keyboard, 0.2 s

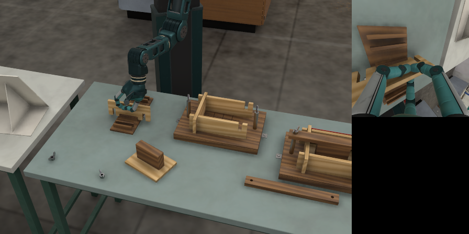R -248 1067 1362, -52 84 16, -54 -47 69, 5, tips 0 -6 147, 7 4 148, -16 9 153. Base. Camera 1133, -2 64 77, 100 3 0

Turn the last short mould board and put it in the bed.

> d2 r23 q1 z8
